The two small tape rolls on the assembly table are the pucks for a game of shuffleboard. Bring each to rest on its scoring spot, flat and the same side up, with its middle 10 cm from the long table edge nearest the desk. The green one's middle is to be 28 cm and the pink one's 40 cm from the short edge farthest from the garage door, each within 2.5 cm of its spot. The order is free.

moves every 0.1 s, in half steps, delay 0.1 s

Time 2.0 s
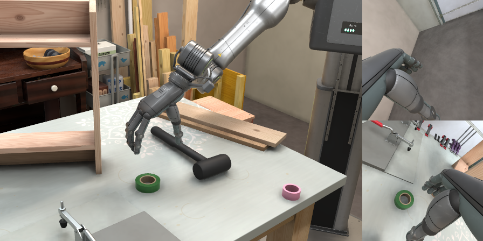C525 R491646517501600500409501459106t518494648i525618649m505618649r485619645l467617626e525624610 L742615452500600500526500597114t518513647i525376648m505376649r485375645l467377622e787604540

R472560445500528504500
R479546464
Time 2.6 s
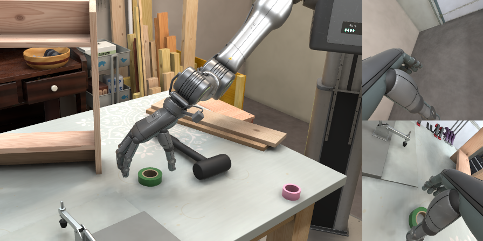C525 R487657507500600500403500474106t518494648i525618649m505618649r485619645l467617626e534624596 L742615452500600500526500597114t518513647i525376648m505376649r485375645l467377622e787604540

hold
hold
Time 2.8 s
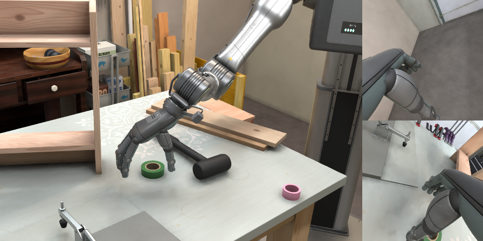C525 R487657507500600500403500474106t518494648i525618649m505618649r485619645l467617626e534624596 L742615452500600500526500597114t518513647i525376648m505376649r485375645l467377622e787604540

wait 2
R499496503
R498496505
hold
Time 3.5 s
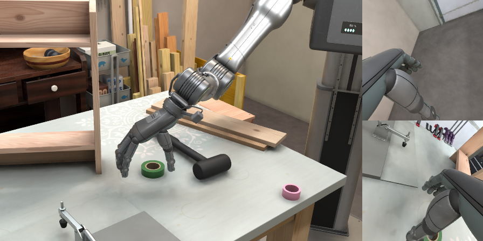C525 R486657507500600500403500474106t518494648i525618649m505618649r485619645l467617626e534624596 L742615452500600500526500597114t518513647i525376648m505376649r485375645l467377622e787604540

hold
R501498513
R504498527
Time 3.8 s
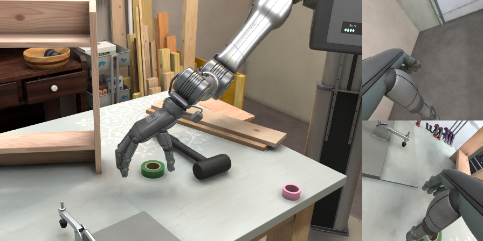C525 R486657508500600500403500474106t518494648i525618649m505618649r485619645l467617626e534624597 L742615452500600500526500597114t518513647i525376648m505376649r485375645l467377622e787604540

R507498549
R510498568
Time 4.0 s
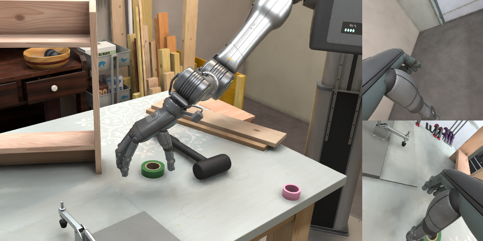C525 R486657509500600500403500474106t518494648i525618649m505618649r485619645l467617626e534624598 L742615451500600500526500597114t518513647i525376648m505376649r485375645l467377622e787604540

R509498577
R509500577
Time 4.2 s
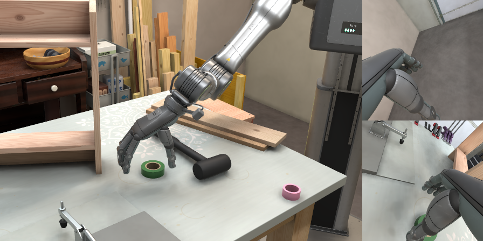C525 R487657513499600500403499474106t518494648i525618649m505618649r485619645l467617626e533626602 L742615451500600500526500597114t518513647i525376648m505376649r485375645l467377622e787604540

R508500565
R507500548
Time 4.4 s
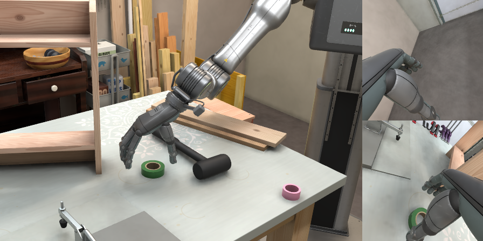C525 R488657519499600499403499474106t518494648i525618649m505618649r485619645l467617626e531628608 L742615452500600500526500597114t518513647i525376648m505376649r485375645l467377622e787604540

R505500529
hold
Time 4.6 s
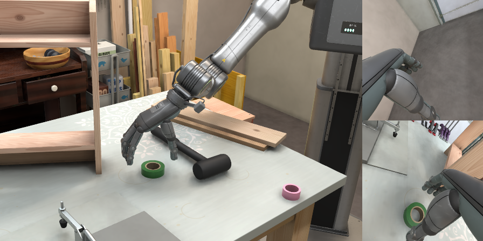C525 R488657523499600499403499474106t518494648i525618649m505618649r485619645l467617626e530630612 L742615452500600500526500597114t518513647i525376648m505376649r485375645l467377622e787604540

hold
hold
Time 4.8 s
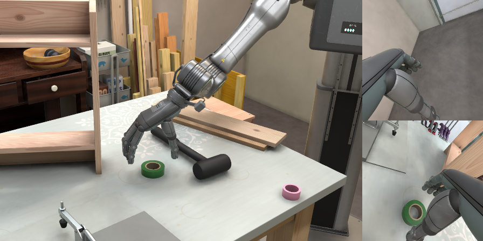C525 R489657525500600499403499474106t518494648i525618649m505618649r485619645l467617626e529630614 L742615452500600500526500597114t518513647i525376648m505376649r485375645l467377622e787604540

R501498502
hold
R501498502
hold
R501504502t500503500i500496500m500497500r500497500l500496502
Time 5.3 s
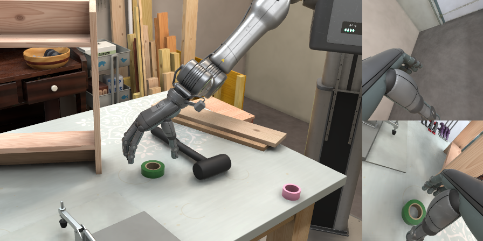C525 R489657525500600500403500474106t518494648i525618649m505618649r485619645l467617626e529630614 L742615452500600500526500597114t518513647i525376648m505376649r485375645l467377622e787604540

R501516502t500506500i500492500m500493500r500493500l500494503
R502530504t500509500i500490500m500490500r500490500l500492503
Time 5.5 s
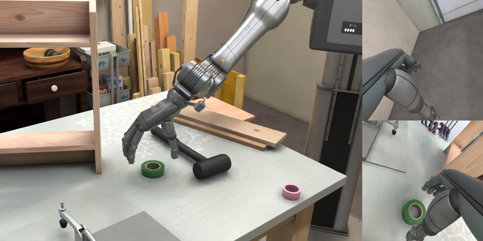C525 R489657525500600500403500474102t518496648i525615649m505616649r485617645l467614627e529630614 L742615452500600500526500597114t518513647i525376648m505376649r485375645l467377622e787604540

R500544504t500510500i500490500m500489500r500489500l500491502
R500546504t500510500i500490500m500489500r500490500l500491501
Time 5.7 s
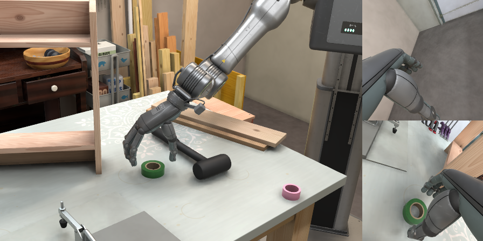C525 R489660525500600500403500474089t518502648i525608649m505609649r485610645l467608629e530631614 L742615452500600500526500597114t518513647i525376648m505376649r485375645l467377622e787604540

R501540502t500510500i500490500m500490500r500490500l500491501
R501526502t500510500i500489500m500490500r500490500l500494500
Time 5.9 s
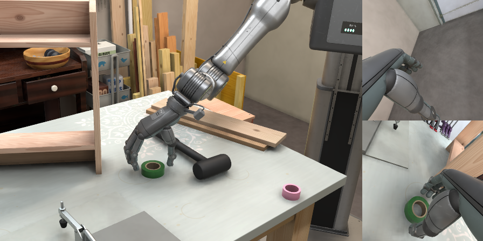C525 R489664525500600500403500474073t518510648i525600649m505600649r485602645l467601630e532633615 L742615452500600500526500597114t518513647i525376648m505376649r485375645l467377622e787604540

Rt500509500i500490500m500489500r500489500l500494500
Rt500509500i500495500m500495500r500495500l500495500
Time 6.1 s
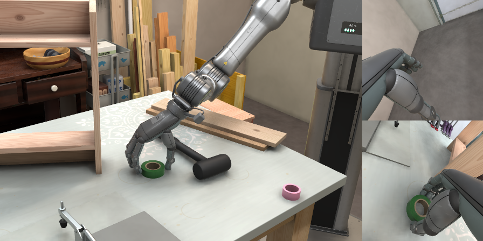C525 R489666525500600500403500474063t518514648i525595649m505596649r485596645l467597630e532633615 L742615452500600500526500597114t518513647i525376648m505376649r485375645l467377622e787604540

Rt500498500i500499500m500499500r500495500l500496500
Rt500504500i500498500r500496500l500496500
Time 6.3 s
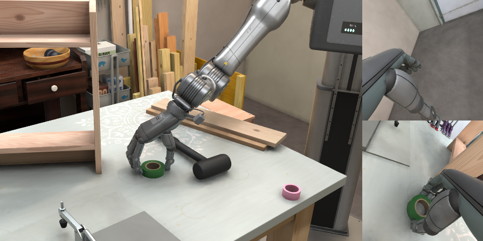C525 R489666525500600500403500474060t518515649i525593649m505593649r485592645l467594630e533633615 L742615452500600500526500597114t518513647i525376648m505376649r485375645l467377622e787604540

Rt501510498i500494499m500498499
Rt501515498i500493499m500497499
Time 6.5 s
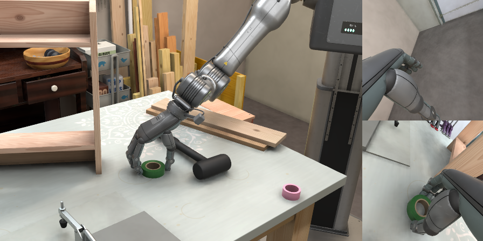C525 R489666525500600500403500474061t518515648i525593649m505593649r485590645l467592630e533633615 L742615452500600500526500597114t518513647i525376648m505376649r485375645l467377622e787604540

Ri500493499m500496499
Rt501515498i500490499m500494499r500497500l500497500
Rm500493499
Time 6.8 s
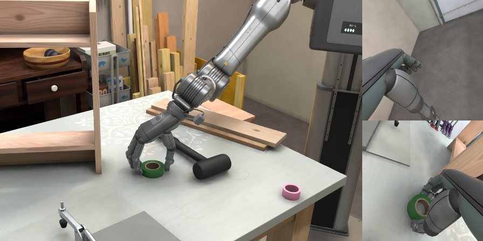C525 R489666525500600500403500474059t518517648i525593649m505593649r485589645l467591630e533633615 L742615452500600500526500597114t518513647i525376648m505376649r485375645l467377622e787604540

hold
R501490502i499490499
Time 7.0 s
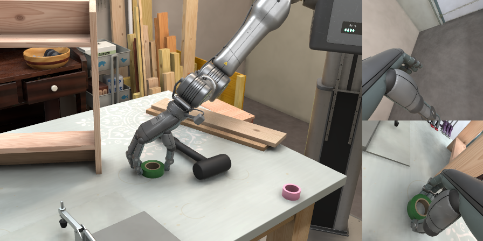C525 R489666525500600500403500474058t518517648i525592649m505593649r485586645l467588630e533633615 L742615452500600500526500597114t518513647i525376648m505376649r485375645l467377622e787604540

R499472503
R493450519
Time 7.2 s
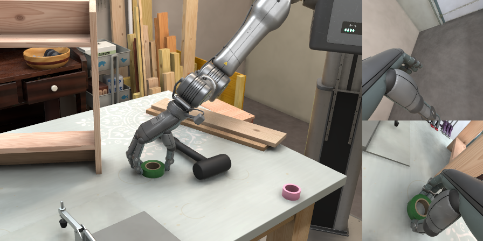C525 R489666525500600500403500474058t518516648i525592649m505593649r485586645l467588630e533633615 L742615452500600500526500597114t518513647i525376648m505376649r485375645l467377622e787604540

R485430549500502500500
R475428584
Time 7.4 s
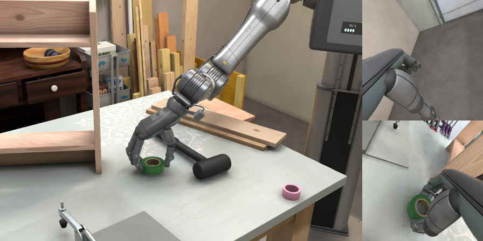C525 R488662526499600500403499474058t518516648i525592649m505592649r485586645l467588630e532632615 L742615451500600500526500597114t518513647i525376648m505376649r485375645l467377622e787604540

R468440616502504499500
R460456637
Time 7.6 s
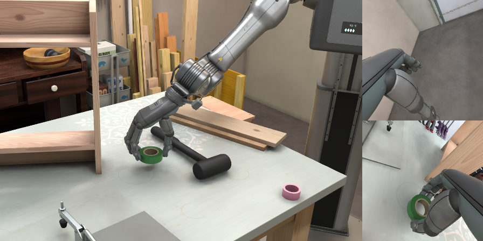C525 R486656532499600499403499475058t518516648i525592649m505592649r485586645l467588630e527630619 L742615451500600500526500597114t518513647i525376648m505376649r485375645l467377622e787604540

R456470648502504499500
R455482651
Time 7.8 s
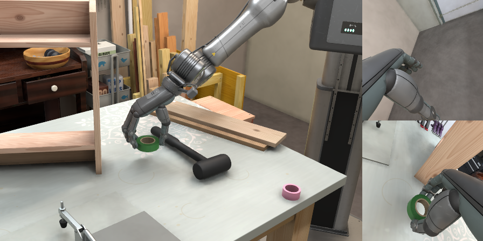C525 R483653543499600500403499476058t518516648i525592649m505592649r485586645l467588630e521627629 L742615452500600500526500597114t518513647i525376648m505376649r485375645l467377622e787604540

R456490653499504498500
R457494654
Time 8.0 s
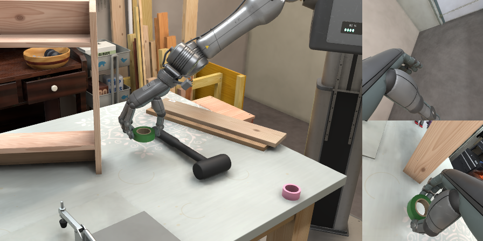C525 R479652554499600500403499477058t518516648i525592649m505592649r485586645l467588630e515622641 L742615452500600500526500597114t518513647i525376648m505376649r485375645l467377622e787604540

R457496654499504498500
R457496654502504499500
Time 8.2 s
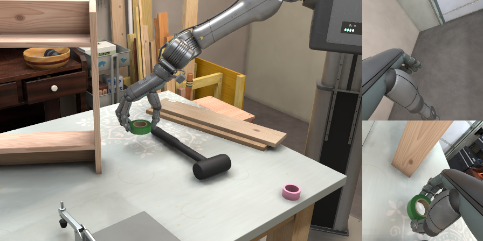C525 R476652566499600499402499478058t518516648i525592649m505592649r485586645l467588630e510615655 L742615452500600500526500597114t518513647i525376648m505376649r485375645l467377622e787604540

R456496653502504499500
R457498650502504499500
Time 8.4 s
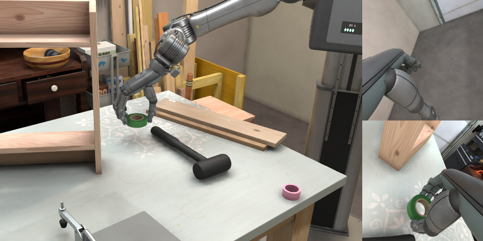C525 R472652578499600499402499479058t518516648i525592649m505592649r485586645l467588630e505606668 L742615452500600500526500597114t518513647i525376648m505376649r485375645l467377622e787604540

R459500645t500515499
R463504638500504500500
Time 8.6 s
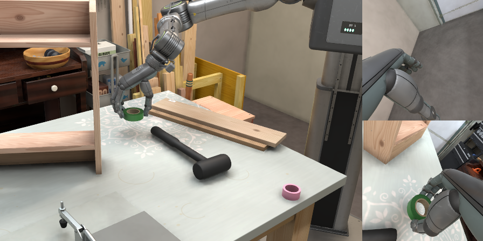C525 R468652589499600500402499480058t518516648i525592649m505592649r485586645l467588630e502593679 L742615452500600500526500597114t518513647i525376648m505376649r485375645l467377622e787604540

R463510634500504500500
R464516631
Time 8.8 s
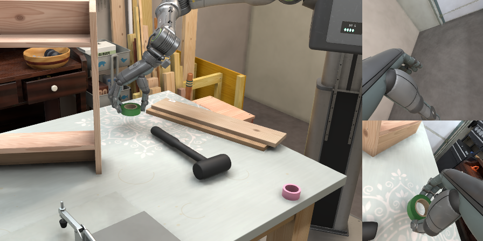C525 R465653600500600500402499481058t518516648i525592649m505592649r485586645l467588630e501579687 L742615452500600500526500597114t518513647i525376648m505376649r485375645l467377622e787604540

R466528622502504499500
R471538608
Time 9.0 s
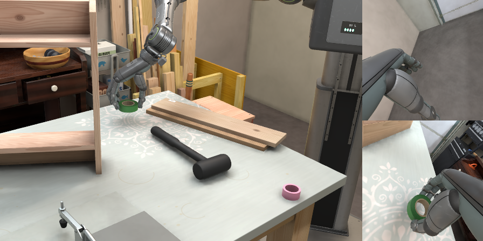C525 R462654610499600499402499482058t518516648i525592649m505592649r485586645l467588630e500566692 L742615452500600500526500597114t518513647i525376648m505376649r485375645l467377622e787605540

R479550583
R485556558
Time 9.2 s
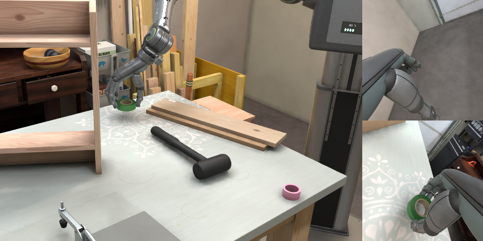C525 R459658619500600500402500482058t518516648i525592649m505592649r485586645l467588630e502559696 L742615452500600500526500597114t518513647i525376648m505376649r485375645l467377622e787605540

R493550532
R499540516
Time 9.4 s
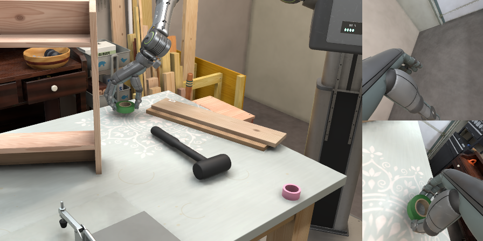C525 R458662622500600500402500483058t518516648i525592649m505592649r485586645l467588630e502561698 L742615452500600500526500597114t518513647i525376648m505376649r485375645l467377622e787605540

R501524506
hold
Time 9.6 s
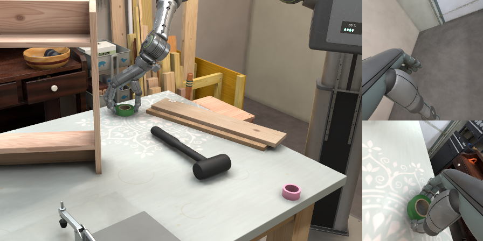C525 R458665623500600500402500483058t518516648i525592649m505592649r485586645l467588630e504566700 L742615452500600500526500597114t518513647i525376648m505376649r485375645l467377622e787605540

hold
hold
